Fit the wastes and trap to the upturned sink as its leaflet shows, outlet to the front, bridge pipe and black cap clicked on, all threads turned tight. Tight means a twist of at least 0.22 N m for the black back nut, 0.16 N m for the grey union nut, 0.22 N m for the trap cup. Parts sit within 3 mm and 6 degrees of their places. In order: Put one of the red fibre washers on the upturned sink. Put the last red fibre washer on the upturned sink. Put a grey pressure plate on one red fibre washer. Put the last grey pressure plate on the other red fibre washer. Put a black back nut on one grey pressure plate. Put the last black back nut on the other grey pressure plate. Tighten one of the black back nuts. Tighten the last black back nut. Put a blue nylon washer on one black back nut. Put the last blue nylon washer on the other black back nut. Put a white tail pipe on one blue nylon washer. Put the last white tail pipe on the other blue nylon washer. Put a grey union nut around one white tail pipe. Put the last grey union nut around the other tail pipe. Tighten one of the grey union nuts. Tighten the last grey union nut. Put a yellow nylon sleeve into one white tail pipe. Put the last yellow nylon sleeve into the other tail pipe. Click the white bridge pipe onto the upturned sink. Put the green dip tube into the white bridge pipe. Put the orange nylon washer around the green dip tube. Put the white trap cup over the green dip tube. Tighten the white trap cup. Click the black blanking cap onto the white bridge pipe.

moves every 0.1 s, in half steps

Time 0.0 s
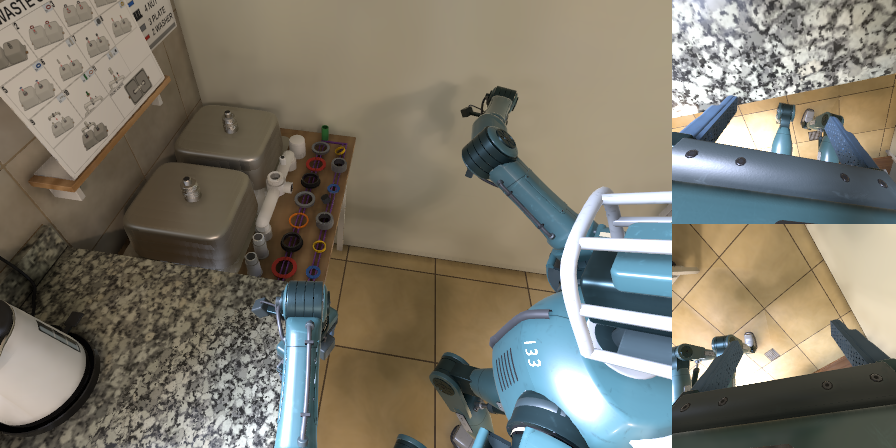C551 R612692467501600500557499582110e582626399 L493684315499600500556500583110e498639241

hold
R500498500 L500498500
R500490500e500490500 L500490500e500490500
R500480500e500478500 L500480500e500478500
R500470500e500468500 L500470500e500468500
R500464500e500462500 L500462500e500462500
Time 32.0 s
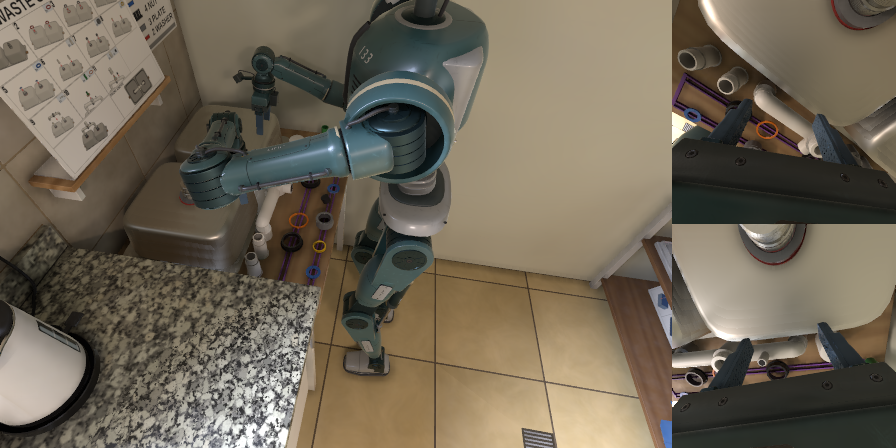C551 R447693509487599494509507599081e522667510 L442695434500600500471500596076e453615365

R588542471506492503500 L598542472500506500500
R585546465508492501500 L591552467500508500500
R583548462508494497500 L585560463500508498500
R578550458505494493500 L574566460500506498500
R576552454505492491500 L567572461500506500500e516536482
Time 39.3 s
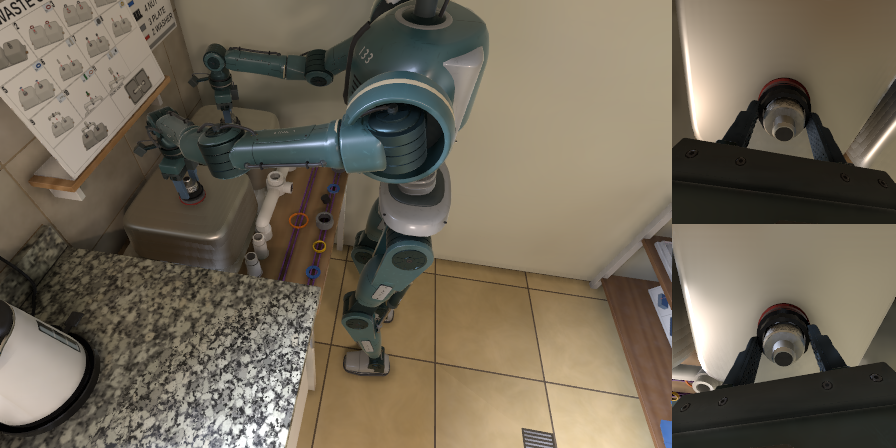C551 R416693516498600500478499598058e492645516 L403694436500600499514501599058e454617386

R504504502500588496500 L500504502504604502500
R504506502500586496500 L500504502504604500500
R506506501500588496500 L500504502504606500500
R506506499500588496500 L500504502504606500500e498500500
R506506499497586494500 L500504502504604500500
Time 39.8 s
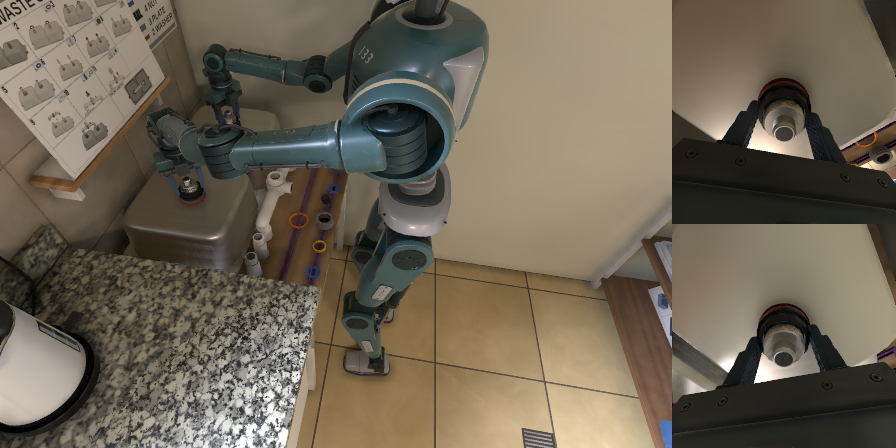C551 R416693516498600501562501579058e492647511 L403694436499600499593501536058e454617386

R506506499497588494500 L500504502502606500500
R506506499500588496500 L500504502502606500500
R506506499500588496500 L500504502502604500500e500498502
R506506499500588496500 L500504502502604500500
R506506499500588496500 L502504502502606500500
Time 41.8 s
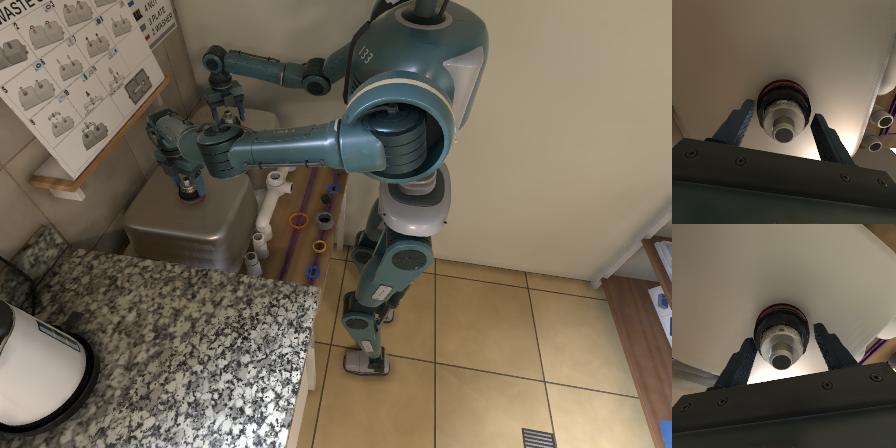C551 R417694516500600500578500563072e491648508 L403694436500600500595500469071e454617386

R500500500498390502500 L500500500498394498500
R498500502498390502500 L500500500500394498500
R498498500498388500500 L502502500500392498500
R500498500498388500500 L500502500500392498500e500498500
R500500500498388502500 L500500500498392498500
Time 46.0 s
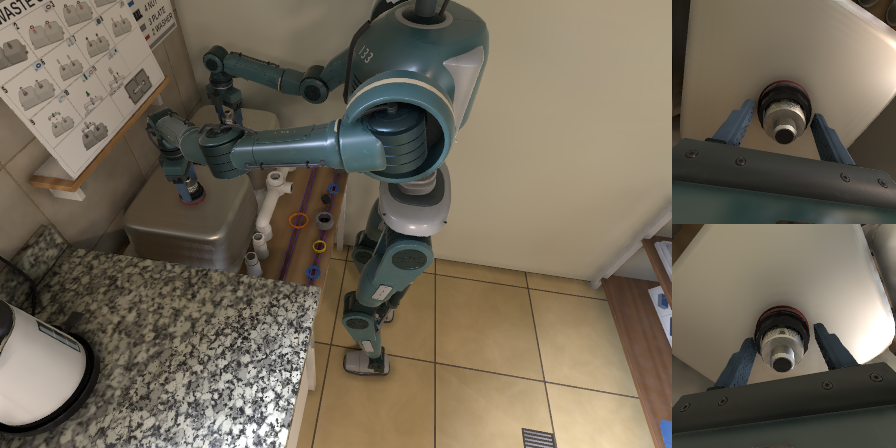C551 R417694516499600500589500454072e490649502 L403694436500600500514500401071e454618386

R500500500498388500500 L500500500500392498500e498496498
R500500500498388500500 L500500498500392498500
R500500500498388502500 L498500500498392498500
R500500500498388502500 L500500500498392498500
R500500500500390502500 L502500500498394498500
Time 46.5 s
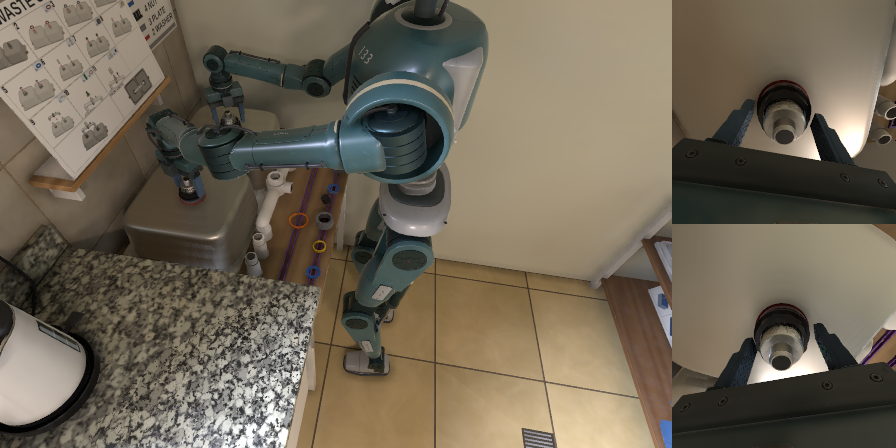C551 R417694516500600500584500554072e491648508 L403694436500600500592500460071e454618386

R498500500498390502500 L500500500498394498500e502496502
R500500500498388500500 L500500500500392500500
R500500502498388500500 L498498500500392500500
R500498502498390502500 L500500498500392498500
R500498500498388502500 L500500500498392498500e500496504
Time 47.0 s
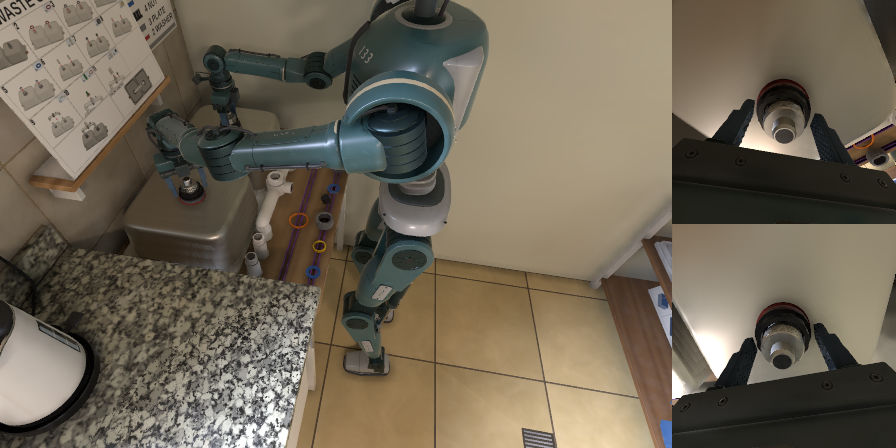C551 R417694516500600500496500600072e492646514 L403694436500600500583500556071e454618385

R500500500500388502500 L500500500498392498500
R500500500500390502500 L500500500500394498500
R500500500498390500500 L502502500500394498500
R498498500498388500500 L500500500498392498500e500494502
R498498500498390502500 L500500500498392498500
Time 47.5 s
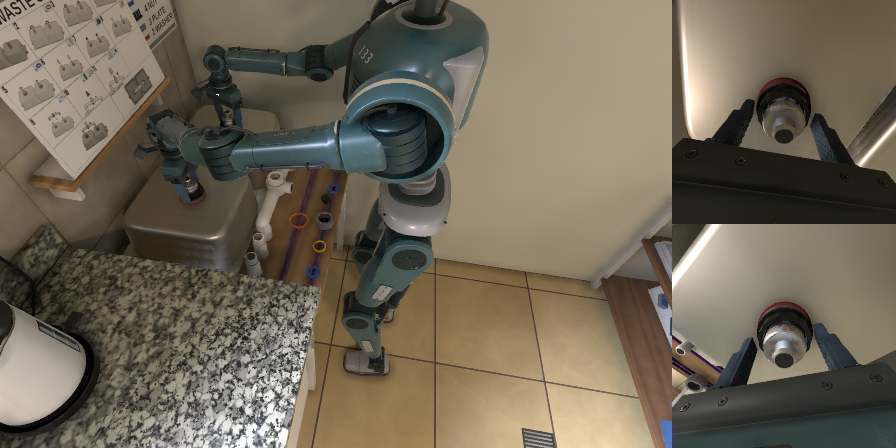C551 R417694516500600500411500546072e492642519 L403695436500600500498500600071e454618386

R500500502498388502500 L498498500500392500500
R500500502498388502500 L500500500500394500500
R500500500500388502460 L500500500500392498460
R500500500500390502460 L500500500500392498460e498498502
R500498500498398500460 L500500500498400498460
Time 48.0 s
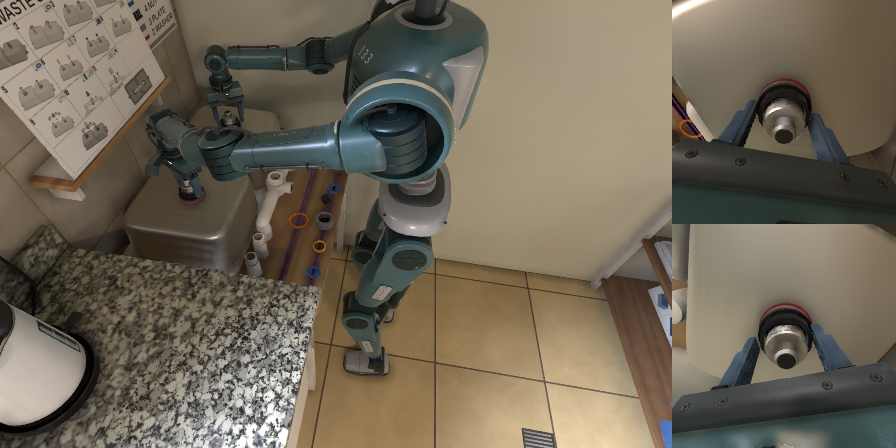C551 R416694516499600500416500446061e492639523 L403694436500600500414500551060e454618386

R500498502500436500460 L500500500498438500460
R502498504500476500490 L500500500500478500490
R502498504500496500490 L500500500500498500490
R502498504500502500490 L500500500500500500490
hold
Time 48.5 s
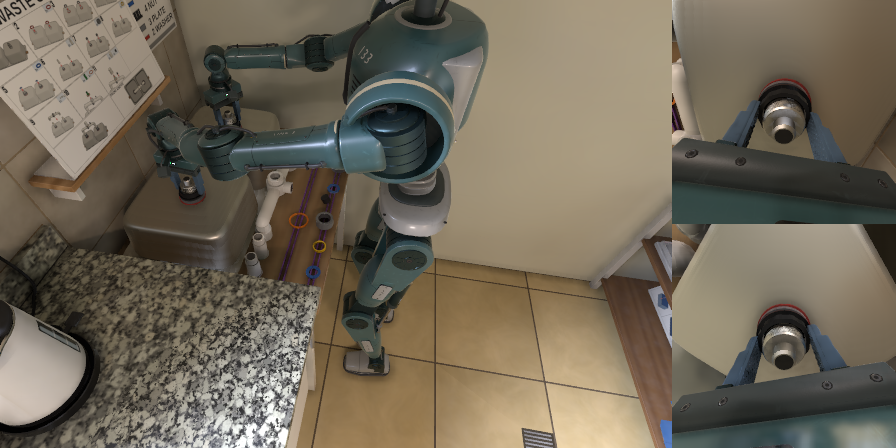C551 R416694516500600500435500424058e492638524 L403694436500600500403500526059e454618386

hold
R502498504500548498500 L500500500500544500500
R502500504500594498500 L500500500500590500500
R502500504502612498500 L500500500500608502500
R504500504502614498500 L500500500502608502500e498494498
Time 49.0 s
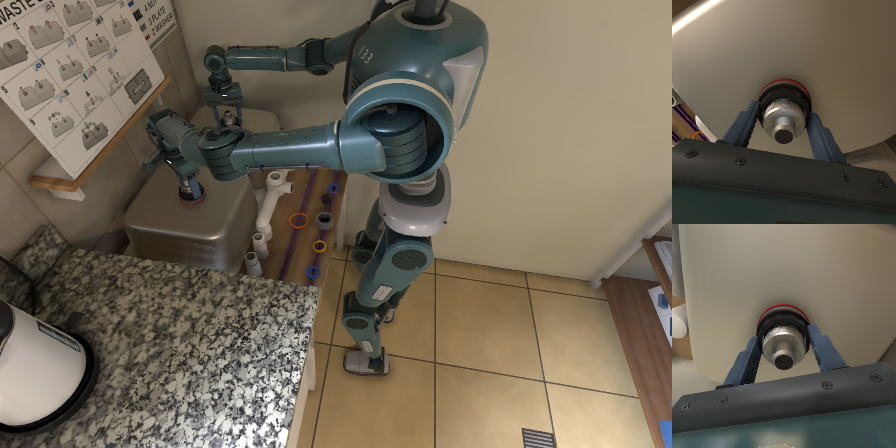C551 R416694516499600500402499478058e492640522 L403695436500600500437501578059e455619386

R504500504502616496500 L500500500502606502500
R504500504502616496500 L500500500502606502500
R504500504502614496500 L500500500504606502500
R504500504500616496500 L500500502504608502500
R504500504499616494500e497504486 L500500502504608502500e497496494
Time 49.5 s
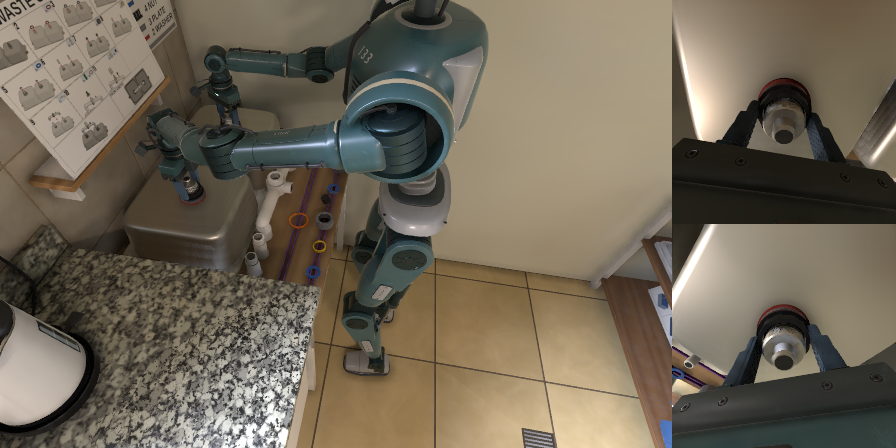C551 R416694516498600500433498574058e493644518 L403695436500600498531501595059e455618387

R504500502499616494500 L500500502504608502500
R506500501499614494500 L500500502504608502500
R506500501497614494500 L500500502504608500500
R506500501497614494500 L500500502504608500500e500498498
R506500499497614494500 L500500502504606500500
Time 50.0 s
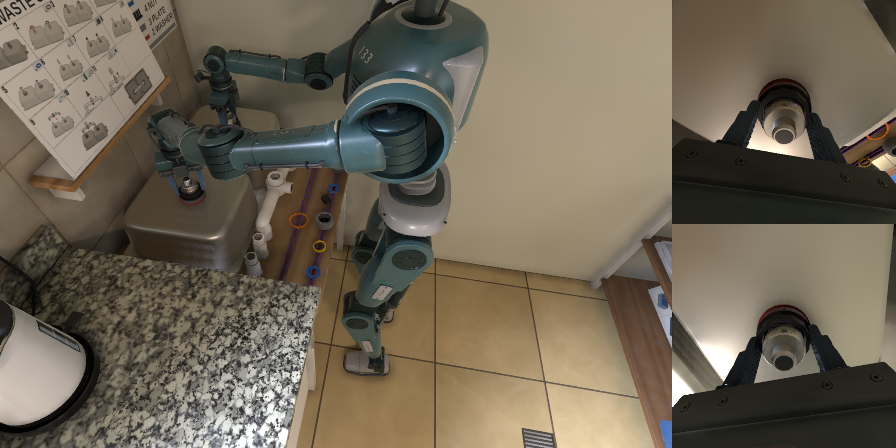C551 R416694516498600501530499595058e492646514 L403695436499600499597501524059e454618386

R506502499498614496500 L500500502504606498500
R506502499498612496500 L500500502502608498500
R506502499498614496500 L500500502502608500500e498498502
R506502499498614496500 L502500502502608500500
R506502499498614496500 L502500502502608500500
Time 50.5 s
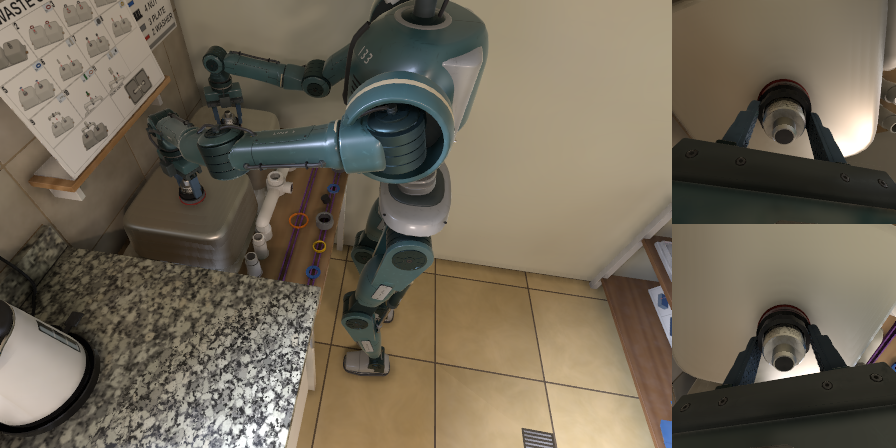C551 R416694516499600501598501522058e491649507 L403695436500600500572500431059e454618386

R506502499498614496500 L502500502502608500500
R506502497498612496500 L502500502502606500500e500496502
R506502497500614496500 L502500502502608500500
R506502497500614496500 L502500502502608502500
R506502497498598496514 L502500502502592502513
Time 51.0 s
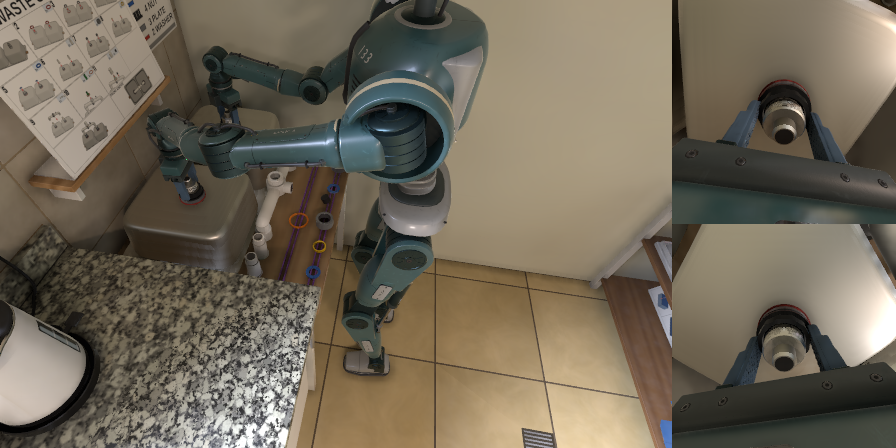C551 R416694516499600501568502427058e490650500 L403695436500600499482499402059e454618387

R504502498498520496500 L502500502502518500500
R504502500498436498500 L500498500502438500500
R500500502498398500500 L498500500500400498500e500496498
R500500500498390500500e505496532 L500500500500392498500
R500500500498388500500 L500498500500392500500
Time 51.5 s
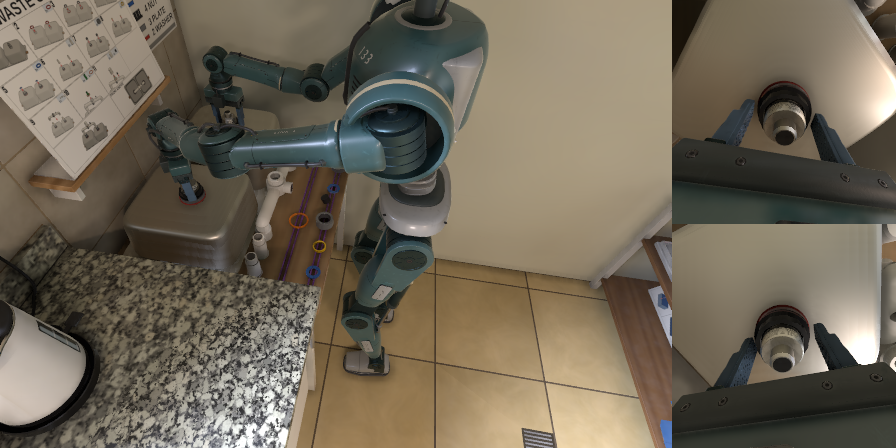C551 R417694516500600500599500484072e491649503 L403695436500600500544500410072e454618386

R500500500498388500500 L500500500500392500500
R500500500498388500500 L500502500500392498500
R500500500498390502500 L500500500498394498500
R500500502498390502500 L500500500498392498500e500496504
R502500500498390502500 L500500500500392498500
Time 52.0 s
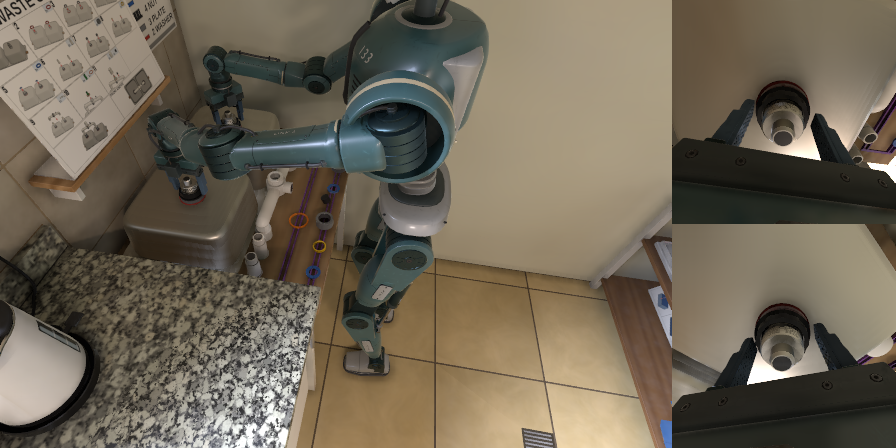C551 R417695516500600500564500577072e492647510 L403695436500600500599500489072e454618386

R500500502498390502500 L498498498500394498500
R500500500498388500500 L500500498498392498500
R498498500500388500500 L500500500498392498500e500494500
R500498500500388502500 L502500502500392498500
R500500500498390502500 L500500500500394498500
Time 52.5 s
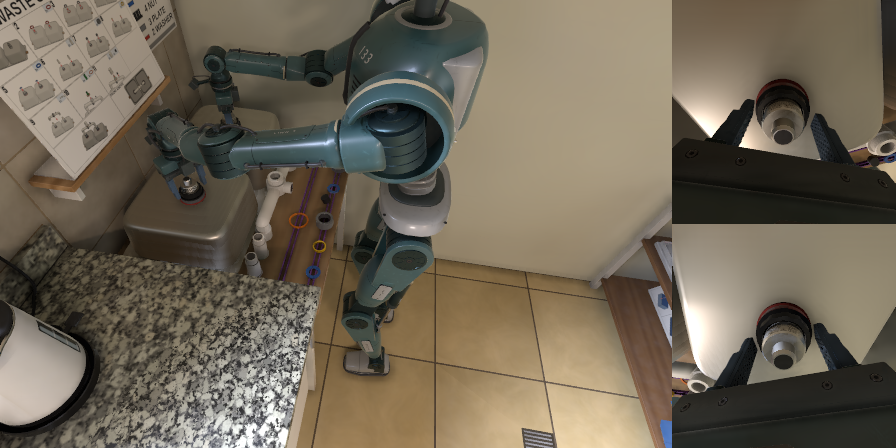C551 R417695516500600500465500594072e492645516 L403695436500600500563500578072e454618386

R500500502498388500500 L500502498498394498500
R500500500498388500500 L500500500498394498500
R498498500498390502500 L500498502500392500500e498496498
R500498500498388502500 L500500500500392500500
R500498502498388502500 L500500498498392498500
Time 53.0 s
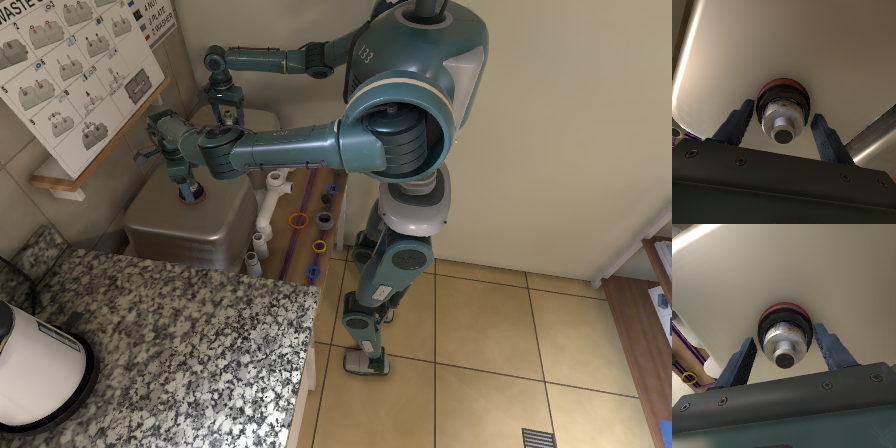C551 R417695516500600500401500517072e492642520 L403695436500600500468500595072e454618386

R500500500498388502500 L500502500498392498500
R500500500500388502460 L500500502500392498460e498498500
R500500500500390500460 L500500500500394498460
R498500500498396500460 L500498498498400500460
R502498504500436500460 L500498500500438500460
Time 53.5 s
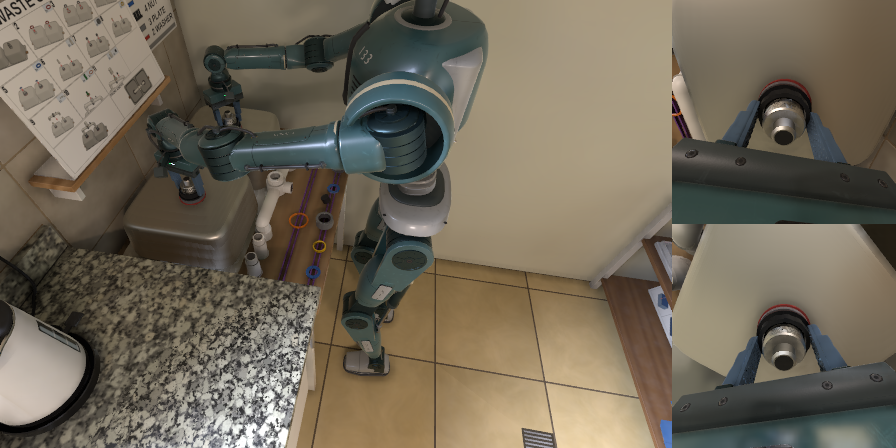C551 R416695516500600500431500427058e492638523 L403695436500600500405500530059e454618386

R502500504500476500490 L500498500500476500490
R502500504500496500490 L500498500500496500490
R502500504500502500490 L500498500500500500490
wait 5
L502498500
L502496500
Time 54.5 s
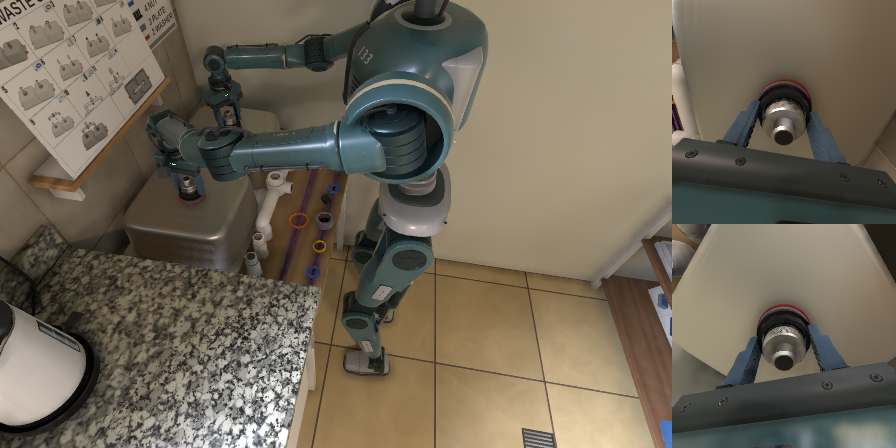C551 R416695516500600500435500424058e492638524 L403695436500600500403500526058e454618386

hold
hold
R502500504500548500500 L502496500500546500500
R502500504500594500500 L502496500500590502500e498494500
R502500504502612498500 L502496500500606502500
R502500504502616498500 L502496500502608502500
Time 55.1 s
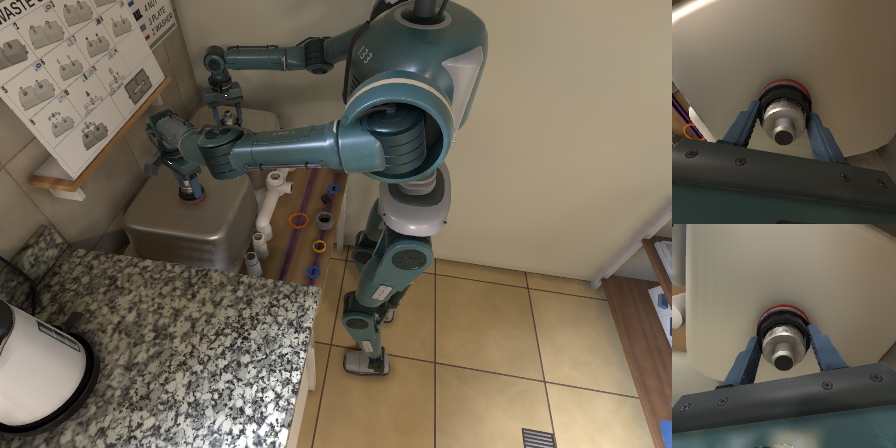C551 R416695516500600500405500468058e492640522 L403695436501600500429501570058e454618386

R504500504502616498500 L500496502502608502500
R504500504502616498500 L500496502502610502500e500494496
R504500504502614496500 L500496502504608504500
R504500504502614496500 L500496502504608504500
R504500502501614494500 L500496502504608502500
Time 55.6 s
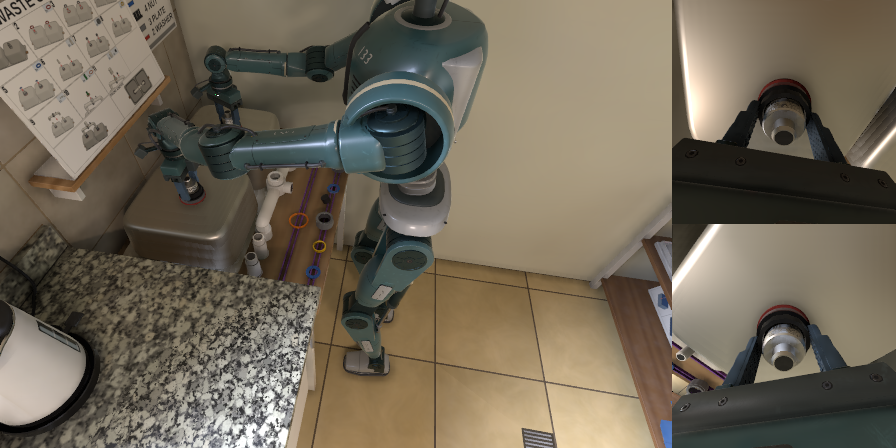C551 R416695516498600500425499566058e493644519 L403695436500600498522502598058e454618386

R506500501501614494500 L500496502504606500500e500494496
R506500501500614496500 L500496502504606500500
R506502501500614496500 L500496502506608499500
R506502501500614496500 L502496502506608499500
R506502499498614496500e498506484 L502496502504608500500
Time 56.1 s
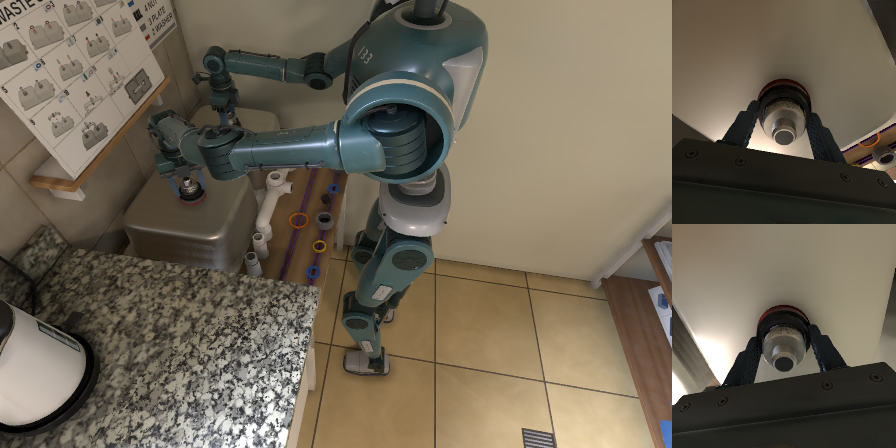C551 R416695516499600501520499598058e492646513 L403695436499600499594501534058e454618386

R506502499498614496500 L502496502502608498500
R506502499498614496500 L502496504502606498500e501496506
R506502499500614496500 L502496504502608498500
R506502499500612498500 L502496504502608500500
R506502499500614498500 L502496502502608500500
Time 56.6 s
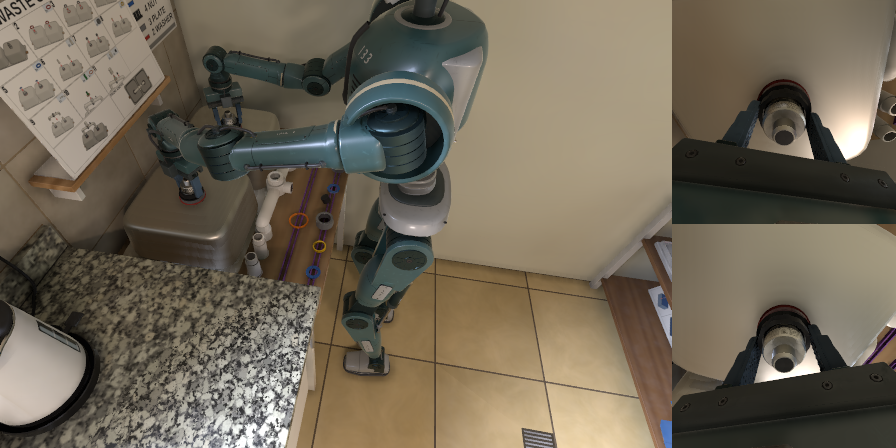C551 R416695516499600500595501532058e491648508 L403695436499600500579500439058e454618386

R506502497500614496500 L502496502502606500500e498496502
R506502497500614496500 L502496502502608500500
R506502497500612496500 L502496502502608500500
R506502497500612496500 L504496502502608502500
R506502497499598494513 L504496502504592502513e495494492
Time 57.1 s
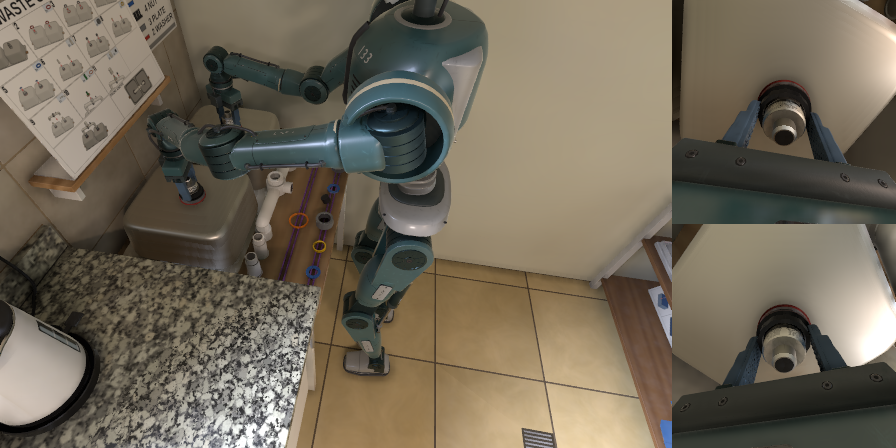C551 R416695516498600500575502434058e490650500 L403695436500600499490499400058e455618386

R504502498500522496500 L504496502502518500500
R504502498498438498500 L502496502502440498500
R500500502498398498500 L500502500500402498500
R500500502498390500500 L500504498500394498500
R500500500498388500500 L500502500500394498500e500500498
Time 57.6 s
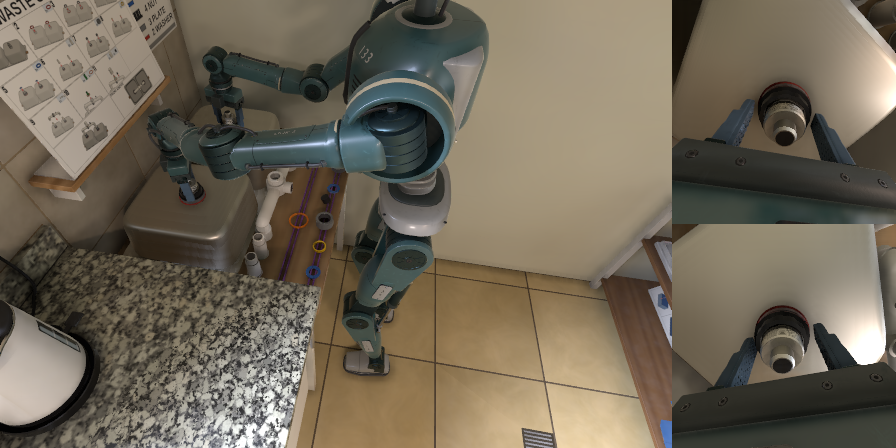C551 R417695516500600500596500473071e491649503 L403695436500600500533500406071e454618386

R500500500498390500500 L500500498498394498500
R500500500498390500500e505492532 L500498500498394500500
R500500500498392502500 L500500500498394500500
R500500500498390502500 L500500500500394498500e498498502
R500500500498390500500 L500500500500394498500
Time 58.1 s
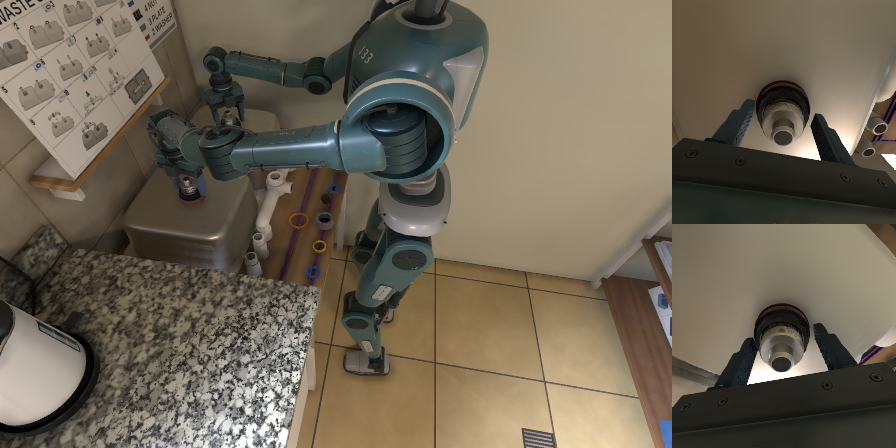C551 R417695516500600500573500568071e492648510 L403695436500600500597500476071e454618386

R500498500498390500500 L498500500498394498500
R500498502498390502500 L500500500498394498500
R498498500498390502500 L502500500500394498500e498496498
R498500500498392502500 L502500500500396500500
R500500500498390500500 L500500500498394500500
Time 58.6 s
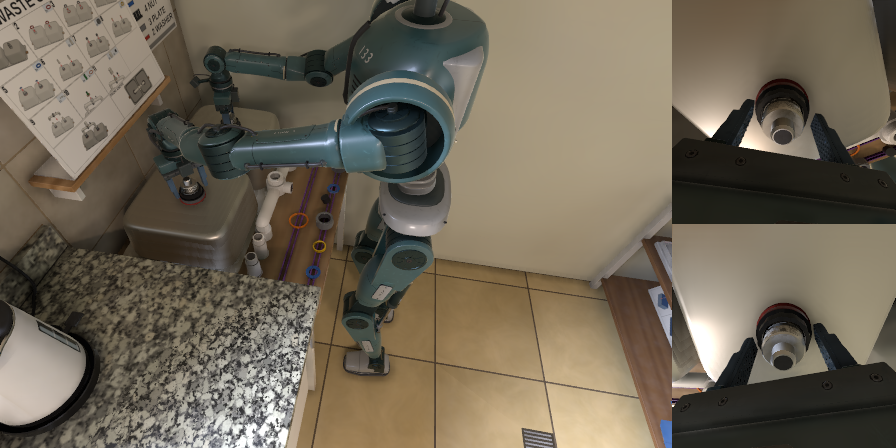C551 R417695516500600500479500598071e492645516 L403695436500600500573500568071e454618386

R500500502500390500500 L500500500500392498500
R498498500498390502500 L500500500500394498500
R500500500498390502500 L500500498498394498500e498496504
R500500500498390502500 L500500500498394498500
R500500502498390502500 L498498500500394500500
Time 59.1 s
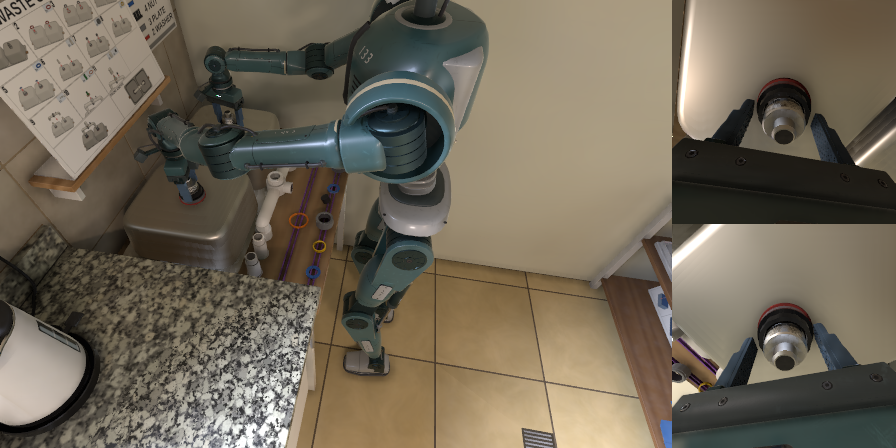C551 R417695516500600500405500532071e492642520 L403695436500600500483500599071e454618386

R500498500500390502500 L500500500500394498500
R500498500500390500460 L500500500500394498460
R500500500498392500460 L500500500498396500460e498496500
R498500500498398502460 L500500500498402500460
R500500500500436502500 L500500500500438500460
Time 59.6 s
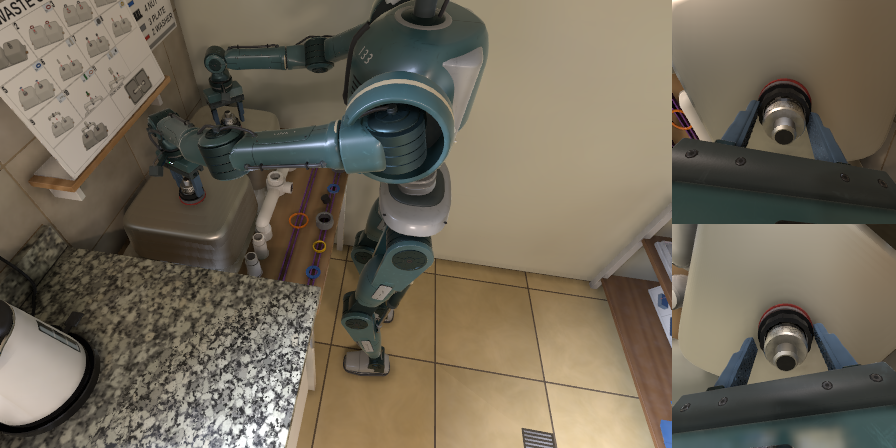C551 R417695516500600500422500437071e492639524 L403695436500600500409500542059e454618386

R500498500500476500500 L502500500500476498490
L502500500500496498490
R500500500500500500460 L502500500500502500490
R502500504500502500490
R502500502500502500490
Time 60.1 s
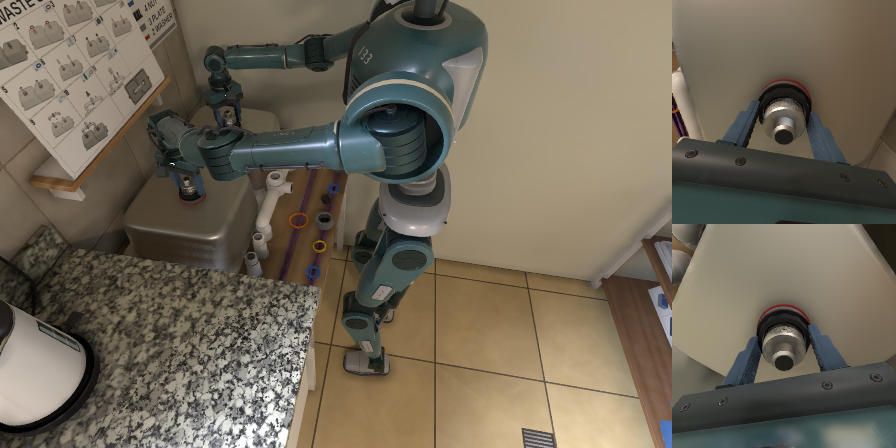C551 R416695516500600500430500429059e492638524 L403695436500600500405500532059e454618386

R502500502500502500490
hold
hold
R502500504500544498500 L502500500500540500500
R502500504502586498500 L502500500500582500500
R504500504502602498500 L502500500502598500500e500496500
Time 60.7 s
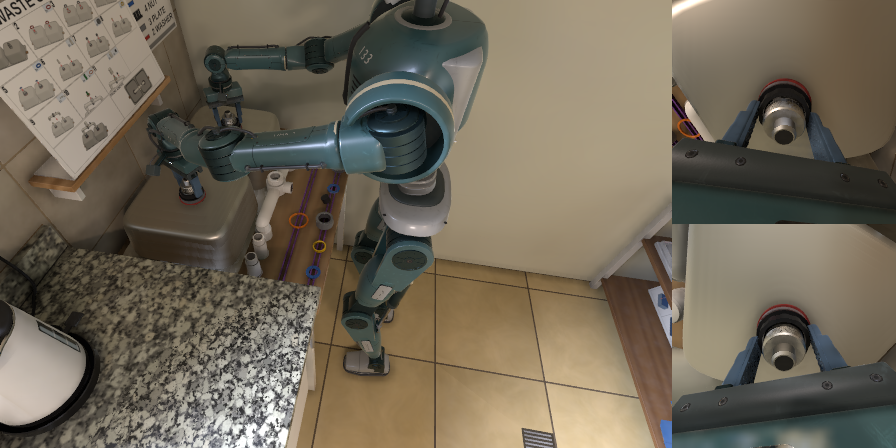C551 R416695516499600499407499462059e492639523 L403695436500600500424500565059e454619386

R504502504502604498500 L500500500502600500500
R504502502502606496500 L500500500502602502500
R504502502502606496500 L500500500502600502500
R504502502502604496500 L500500502502600502500
R504502502501604494500 L500500502504600502500e498496496
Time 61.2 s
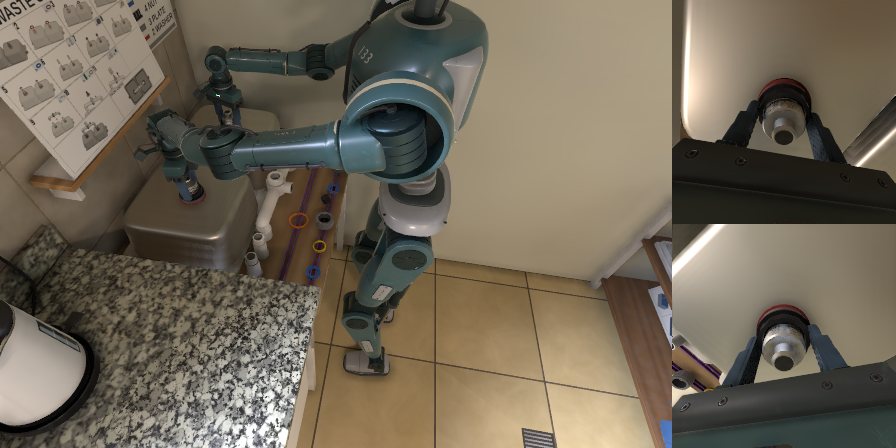C551 R416695516498600500412498547059e493643520 L403695436501600499499501600059e455619387

R504502502499604494500 L500500502504598502500
R504502502499604494500 L500500502504600502500
R504502502499604494500 L500500502504600500500
R504502502498602496500 L500500502504598500500
R504502502498602496500 L500500502504598500500e498496496
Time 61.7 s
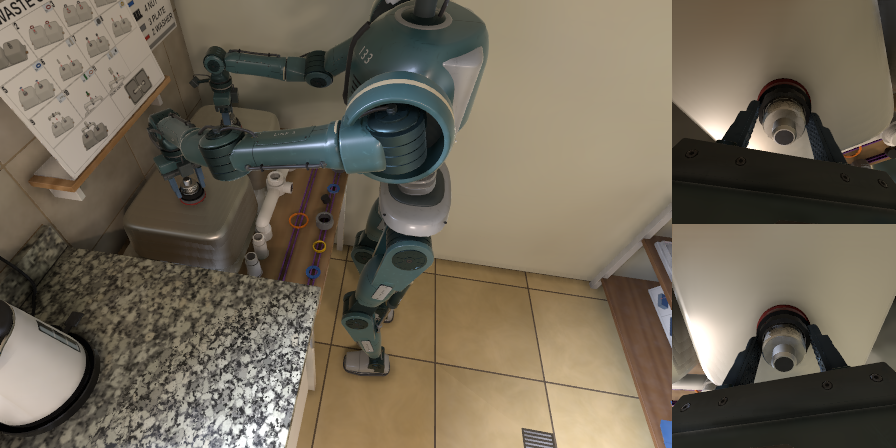C551 R416695516499600501498499600059e492645515 L403695436499600499584501554059e455618386

R506502499498604496500 L500500504504600500500
R506502499498604496500 L500500504504600498500
R506502499498602496500 L502500504504598498500
R506504499498602496500 L502500504504598498500
R506504499500604498500 L502500504502602500500e500496502
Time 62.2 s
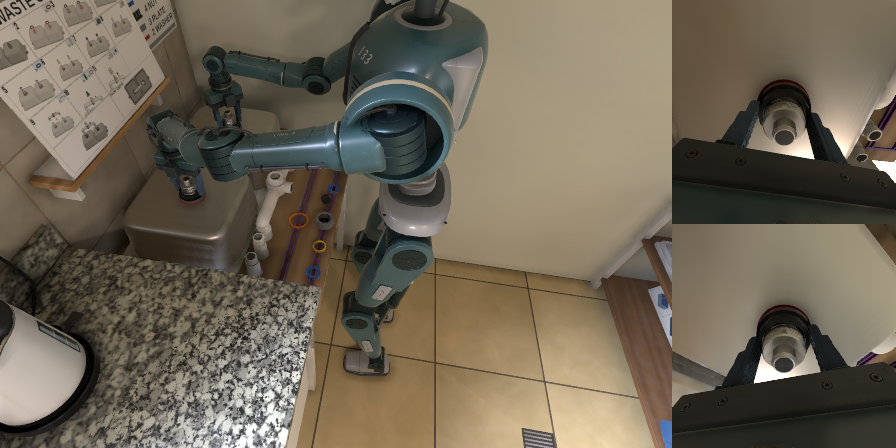C551 R416695516499600500581500559059e491648510 L403695436500600500594500466059e454618386

R506504499500604498500 L502500502502604500500
R506504499500604496500 L500500500500604502500
R506504499500602496500 L500500500500608502490
R506504499500596496500e496504484 L500500502502602502490
R506504499500560496500 L502500502502566502490
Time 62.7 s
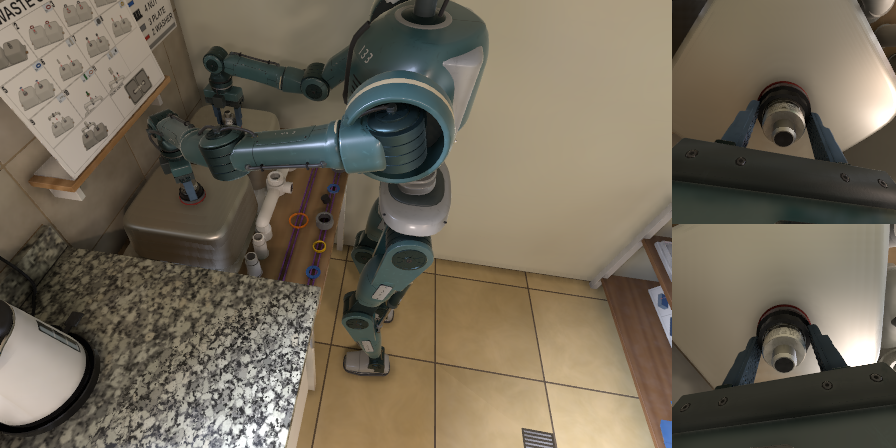C551 R416695516498600500596502472059e491649504 L403695436500600500536500407059e455618386

R506504499500522496500 L500498500500530502500
hold
hold
L498498500500502500500
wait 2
R506504499500462496513 L498498500500458500513e498494500
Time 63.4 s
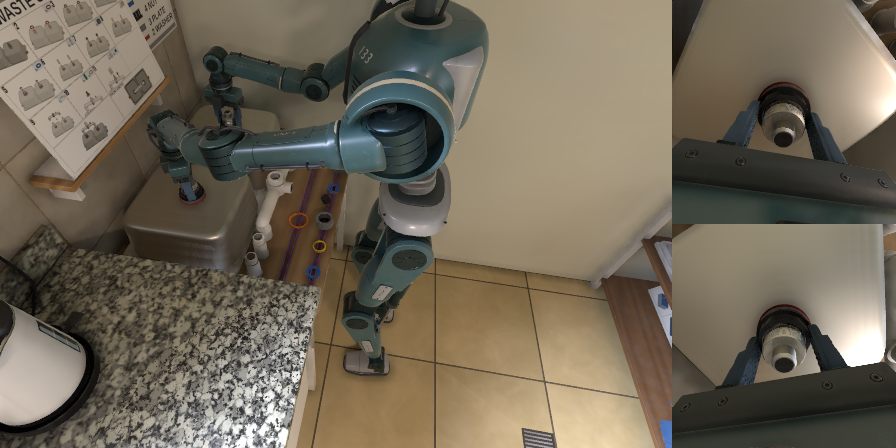C551 R416695516498600500596502471059e491649503 L403695436500600500533500405059e455618386

R506504499500422496500 L498498500498416500500
R502500498498406498500 L500500500498398498500
R498500500498406500500 L502502500500396498500
R498500500498406500500 L500502500500396498500e500496498
R500500500498408500500 L500500500498396498500
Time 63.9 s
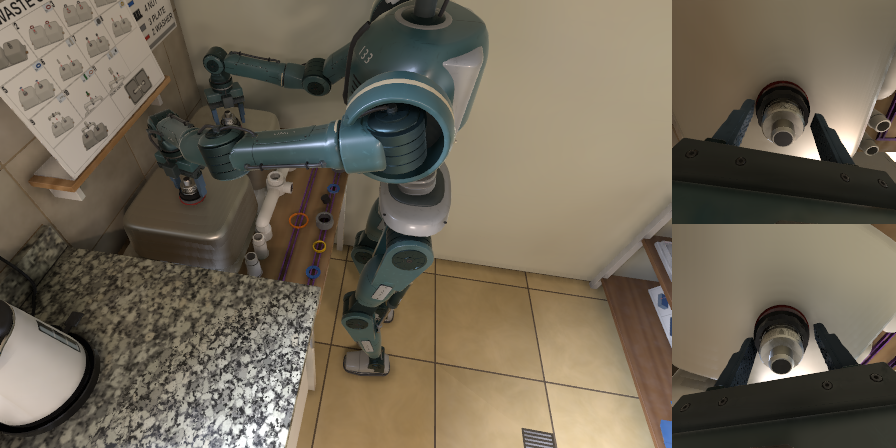C551 R417695516500600500584500554072e491648509 L403695436500600500596500472071e454618386

R500500500498410502500 L500500500498396498500
R500500500498408502500 L500500500500396500500
R500500498498408500500 L500500500500396500500
R500498500500408500460 L500500500498396498460e502498502
R500498502498408502460 L500500500498396498460
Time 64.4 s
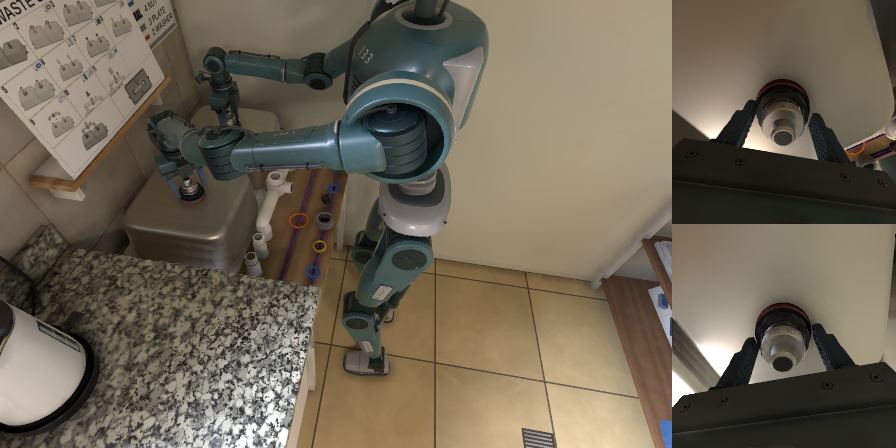C551 R417695516500600500514500599064e492646513 L403695436500600500577500564062e454618386

R498498502498420502460 L500500500500410498460
R500500502500492500460 L502500502502484500460
R500500500502568500490 L502500502502562500490e498494500
R500500500502606498490 L502500502500606500490
R500500502502612498490 L502500502502614500490
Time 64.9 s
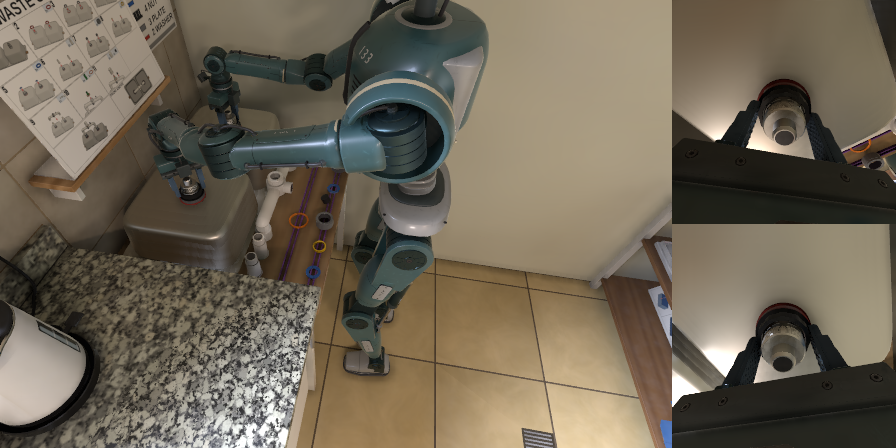C551 R417695516500600499544501590059e492647512 L403695436500600499590501543059e454618386

R500500502502612498500 L502500502502616500500
R500500502504610498500 L502500502502616500500
R500500504504612496500 L502500502504620498500e498500500
R502500504504612496500 L502500502504618498500
R502500504504612496500 L502500502502620500500
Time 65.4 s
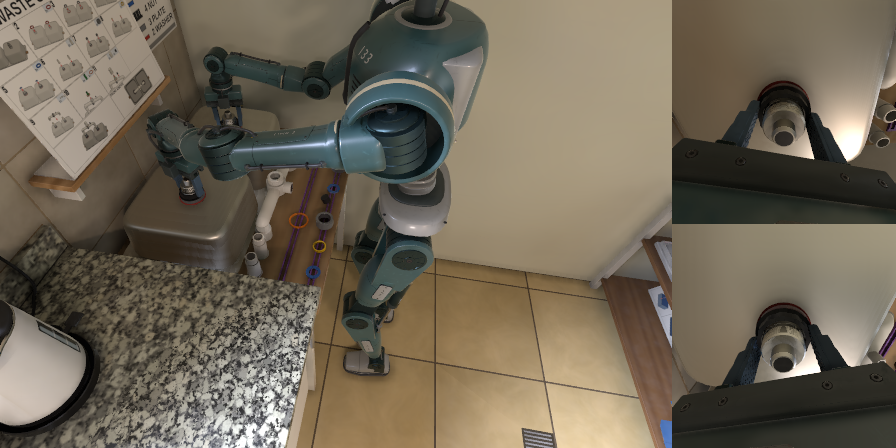C551 R416695516498600499600502507059e491649506 L403695436501600500583500444059e454618386

R504500504503610494500e494500482 L502500500500618502500e498496500
R504500504501610494500 L502500502500620502500
R506500503501606494500 L500500500502610502500
R506500499499570494500 L500498500502572502490
R506500499500530496500 L500498500500530500490
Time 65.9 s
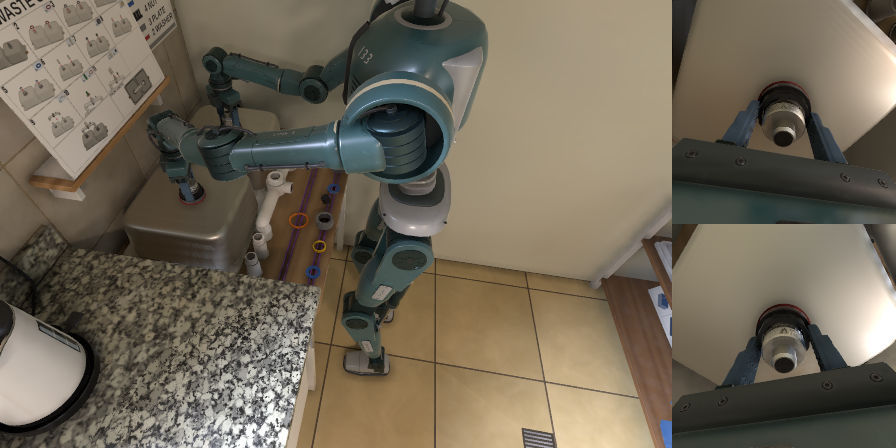C551 R416695516499600500577501436059e490650501 L403695436500600500517500401059e454618386

L500498502500512500490
hold
hold
hold
R506502499500508498516 L500498502500506502516
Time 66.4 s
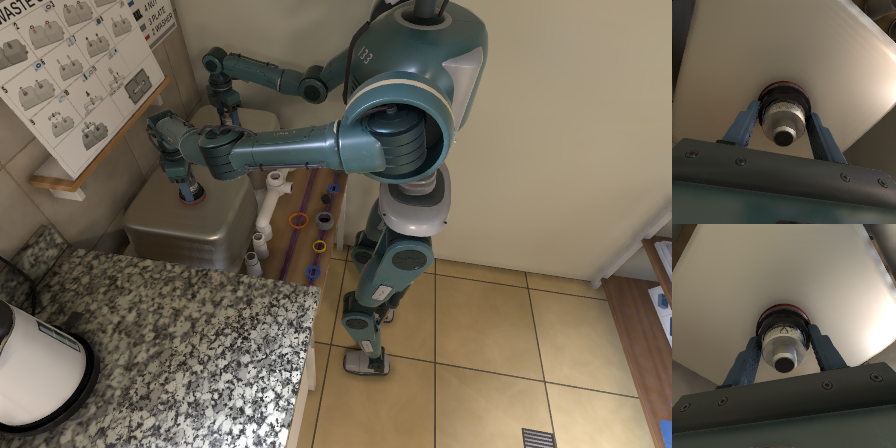C551 R416695516499600500576501435058e490649501 L403695436500600500516500401063e454618386

hold
R504500500 L500500498500504500500
hold
R500490500 L500490498
R500470500 L502466500
